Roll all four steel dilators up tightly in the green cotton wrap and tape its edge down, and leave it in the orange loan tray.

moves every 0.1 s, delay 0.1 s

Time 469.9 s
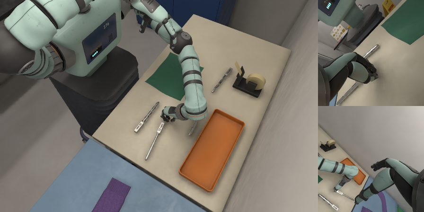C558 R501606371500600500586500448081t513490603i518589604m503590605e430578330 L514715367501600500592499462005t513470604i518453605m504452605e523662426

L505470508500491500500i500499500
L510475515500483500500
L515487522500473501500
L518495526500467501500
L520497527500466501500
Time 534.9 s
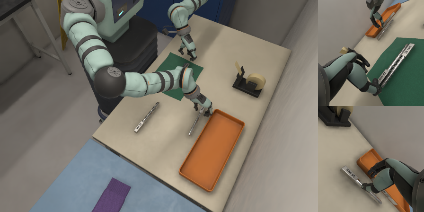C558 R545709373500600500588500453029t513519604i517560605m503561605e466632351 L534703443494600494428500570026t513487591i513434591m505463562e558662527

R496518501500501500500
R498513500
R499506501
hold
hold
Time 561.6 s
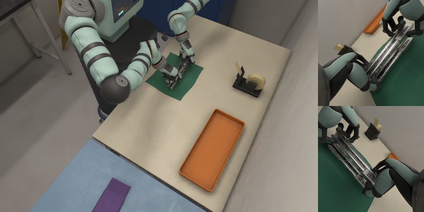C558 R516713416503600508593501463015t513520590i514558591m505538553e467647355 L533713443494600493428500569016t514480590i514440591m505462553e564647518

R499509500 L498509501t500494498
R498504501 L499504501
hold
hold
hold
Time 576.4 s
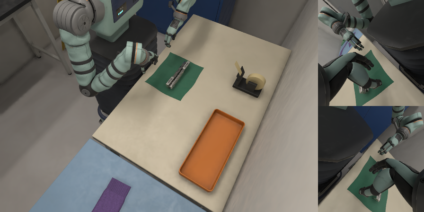C558 R489698424499600500557500582052t513508604i517571605m503574605e425702400 L515698466500600500551500586041t513487604i518434605m504434605e551658553

Ri500497500m500496500
Rt500504500i500498500m501500500
Rt500499500i500499500m500499500
Rt500502500i500498500m500499500
Rt500499500i501500500m500498500
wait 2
R498511499500500499500e491503511 L499511500
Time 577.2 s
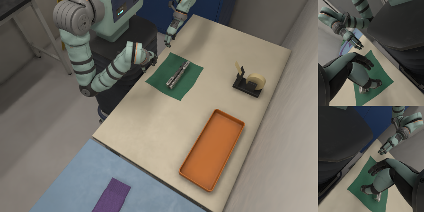C558 R489698424499600500557500582040t513513604i518565606m504566605e425702400 L515698466500600500551500586041t513487604i518434605m504434605e551658553

R498523498e481504520 L499523500
R497528498e479502519 L499528500
R497529498500499500500e480501520 L499528499
R498526499e484500515 L499525499
R499521500e487499507 L500521500499500499500
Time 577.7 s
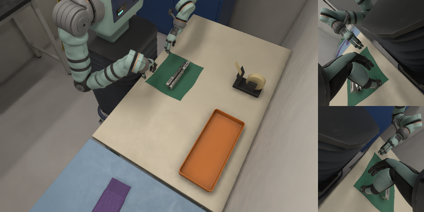C558 R488710423500600500557500582040t513513604i518566606m504566605e416704408 L515710466500600500551500586041t513487604i518434605m504434605e546666555

R499516499e490499503 L499516500
R499512500e493500502 L498512500
R499506500e496500501 L499506500
Re498500500
Ri500501500 Lt500499500
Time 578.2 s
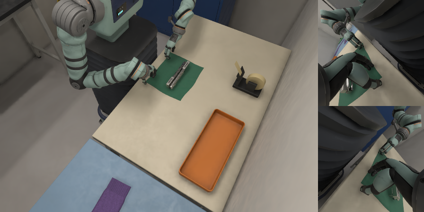C558 R488718423500600501557499582040t513513604i518565605m504565605e412703410 L515718465500600499551501586041t513488604i518434605m504435605e543670555

hold
Rt500503500i500497500m500498500 Lt500497500i500503500m500502500
R500501500t500505500i500495500m500495500 Lt500495500i500505500m500505500
R500501501 L499500499
R500501501t500505500i500495500 L498500498t500495500i500505500m500505500
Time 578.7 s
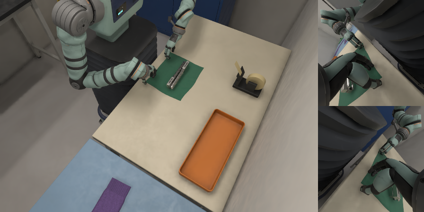C558 R488718424500600501557499582037t512514604i518564605m504563605e412703410 L515718465500600499551501586037t513486604i518436605m504437605e543670555

R500501501t500505500i500495500m500496500 Lt500496500i500505500m500505500
R501501502i500495500m500496500 L499501498t500496500i500505500m500505500
Rt500505500i500495500m500496500 L498501498t500496500i500505500m500505500
R500501501t500505500i500495500m500496500 L498501498t500495500i500506500m500505500
R501501501t500506500i500494500m500496500 Lt500495500i500506500m500505500
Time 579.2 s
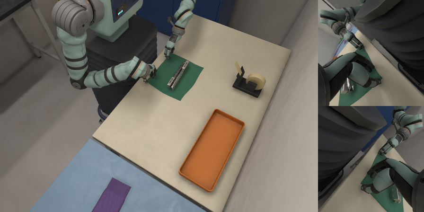C558 R489718424500600500557500582030t512516605i518560605m504558605e412703410 L514718464500600499551501586029t513483605i518440606m504444605e543671554

R501501501t500506500i500494500m500496500 L499501499t500494500i500506500m500505500
R500501501t500506500i500494500m500496501 L499501498t500494500i500507500m500505500
R500501501t500506499i500493499m500496500 L499501498t500494500i500507500m500505500
R501501501t500506499i500493499m500495500 L499501499t500494500i500508499m500505500
R501501501t500506500i500493500m500494500 L499501499t500494500i500503499m500505500
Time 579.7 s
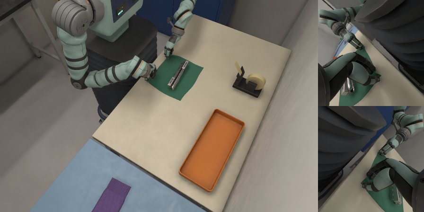C558 R489718425500600501557499582018t512523605i518555606m504552606e413703411 L514718463500600499551501586016t513477605i518446606m504451605e543672553

R500501501i500494500 L499501499t500494500m500505500
R500501501t500504500i500499500m500495500 L499501499t500494500m500505500
R500501501t500505500m500494500e498500496 Lt500493500m500505500
Rt500506500m500494500e498500495 L498501498t500492499m500505500
R499500499m500495500 L499500498501500500500t500491499m500505499
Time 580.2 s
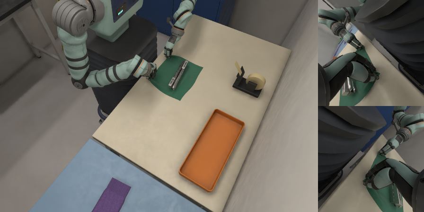C558 R490718426500600500557500582005t512529605i518549605m504545606e414704410 L514718463500600499551500586006t513472606i518448605m504457606e543672552

R502492497502500503500t500506500m500499500e507498479 L501492498502500503500t500491499
R504483495504500506500t500506500 L504482497503500506500t500492499m500501499
R507479494505500507500t500507499 L507478495504500507500t500488497i500505499m500504498
R509478494506500508500i500498500m500497499 L508478494505500507500t502475487i499515494m501510494
R510479494506500508500t502518492i499487496m500491496 L509479494505500507500t504462476i499525488m502517490
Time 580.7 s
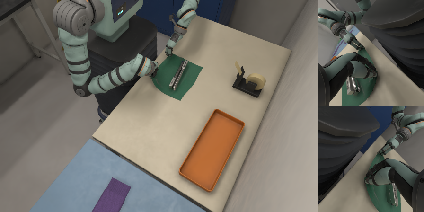C558 R492713425493600505557500582000t513535605i518551606m504544607e420702398 L515712461493600504551500586000t514463605i518449605m503458606e548668549

R510481493506500508500t504532481i498478490m501486492 L511480493504500507500t505459471i498527485m502518489
R512484491506500508500t506540471i498473484m502482489e524489477 L513483491504500507500t505461473m502514491
R514486490506500508500t506539472 L514485490504500507500
R515489490506500508500t506537473 L515487490505500507500t504465474
R516490489505500507500 L516489490505500508500
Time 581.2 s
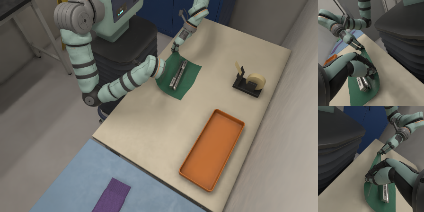C558 R499703421477596516556500583000t513540604i518546605m502542606e434695382 L522703457480597512551500586000t515456603i519448606m504467603e555660542

R516492489505500507500 L517491489504500507500
R516494489506500507500 L517493488504500507500t506471478m500502499
R516496489506501507500e519491494 L516496489504500507500
R515498490505501508500e519492496 L515498490504500507500t507475480
R513500491505500508500 L513500491504500507500t506481485i498516491
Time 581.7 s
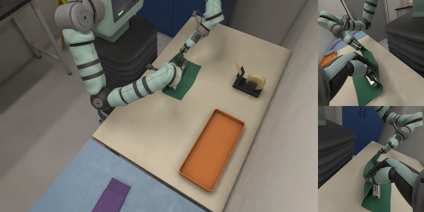C558 R508700415463589526557499582000t513540604i518547605m503541606e446688375 L531699451466592520551500586000t512443596i518460602m505472599e559657533

R512502492505500507500 L512502492504500506500t506487489i499511494
R510504493505500507500 L511504493505500506500
R508505494506500507500 L510505493505500507500t505493494i499509495m500498500
R508505495506500507500 L509506494504500507500t505494493m500497500
R508506495505500508500 L508507494504500507500t505493493
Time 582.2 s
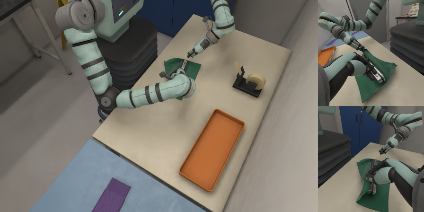C558 R515702411449578536557499582000t514542603i518548605m503537604e455683373 L538701446452583529551500586000t511439594i517463600m505471599e560658523

R507507495505500508500 L508508495505500507500t505491492i500511493m499499500
R506507496505500507500 L507509496504500506500t503497499i500507496m499497502
R505508496505500507500 L506512496504500505500t502503504i501502499m499495504
R505510497505500507500 L505516496504500505500t500509507i503497501m499493504
R504514498503500505500 L502518498t499515509i503493502m498491505
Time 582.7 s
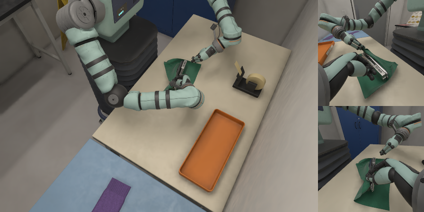C558 R518706408439567542556499583000t514542603i518548605m503536603e461681374 L542706444443574534551500586000t511439593i517463600m504471599e559660515

R502517498501500503500t505534475 L499517500t498519509i502492502m497491504
R500511500m501491494 L498510501m498494503
Lt499514506i501494502m499496502
L499499501500499500500t498509504i501497501m499498501
R499499500
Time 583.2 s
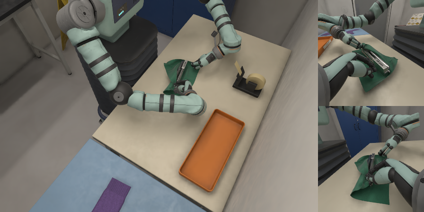C558 R520712408435562544556500583000t514543603i518548605m504534602e464680376 L543713443441572536551500586000t512451601i520456602m503462603e557664512

L499499500500500500500m500498501
Lt498508503
hold
L499498501
hold
Li501498501
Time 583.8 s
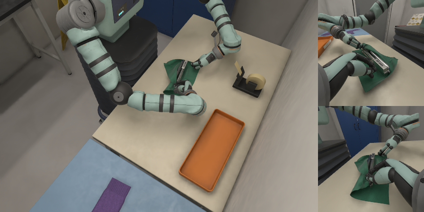C558 R520712408435562544556500583000t514543603i518548605m504534602e464680376 L543713443440572535551500586000t512452602i521455602m503462603e557664512

hold
hold
Lt497508502
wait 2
Lt497508503
L499498501500500499500i501498501
L499493502498499496500t497513504i501495501m499493501
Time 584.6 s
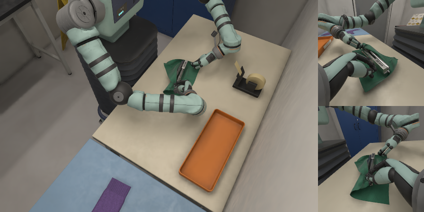C558 R520712408435562544556500583000t514543603i518548605m504534602e464680376 L543713443440572535551500586000t512452601i521455602m503463603e557664512

L498488503496498493500t496523505i502488501m500482502
L497486504496497492500t496532505i501483501m499477502
L497487505496497491500i500485501m500480502
L496487505496497491500t499517500m501487500
L494488505496496491500t501507499i498496501m501494500
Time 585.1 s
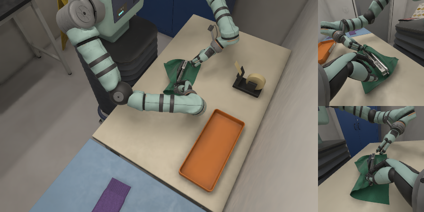C558 R520712408435562544556500583000t514543603i518548605m504534602e464680376 L543709445449581529548499588024t509478607i523440604m502443604e559661521

L491490505496495490500t502503499
L489492504496495490500i498499501
L487494504496494490500t502501499i498500500
L486495504496493489500
L485496504496493489500
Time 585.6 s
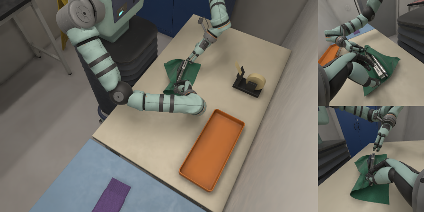C558 R520712408435562544556500583000t514543603i518548605m504534602e464680376 L538705447464591518538497592035t510485606i520436605m503437604e559658531

L485496504496493489500m500499501
L485496504496493489500t501500500i499500501
L484496504496493490500
L483497504496493490500
L482498504496492489500
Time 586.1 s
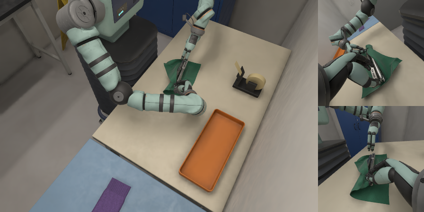C558 R520712408435562544556500583000t514543603i518548605m504534602e465680376 L531703448482598508525497597036t512485605i519436605m503436605e558657539

L480499504497491490500
L479500503497490492500
L476502502498490494500
L473503501499489496500
L475504501499489498500
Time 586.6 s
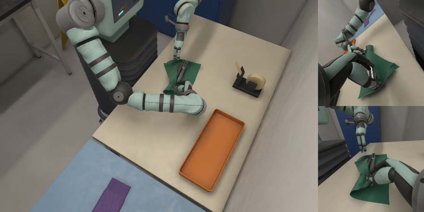C558 R520712408435562544556500583000t514543603i518548605m504534602e465680376 L519704450499600500505500600036t512485605i518436605m503436605e552667538

L479504500500491499500
L487502500500495500500
L495500500
hold
hold
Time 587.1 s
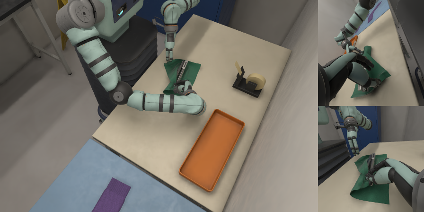C558 R520712408435562544556500583000t514543603i518548605m504534602e465680376 L512706449500600500494500600036t512485605i518436605m503436605e549674535

L499510500
L498521500501500499500
L498522500
L499519500
L499516500
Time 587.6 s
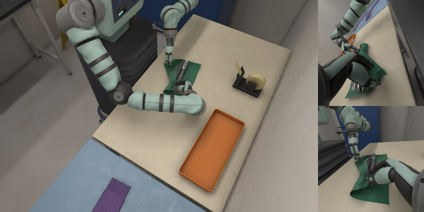C558 R520712408435562544556500583000t514543603i518548605m504534602e465680376 L512713449500600501494499600036t512485605i518436605m503436605e546677537

L499512500
L499506500
hold
Lt501500499
Li499499500
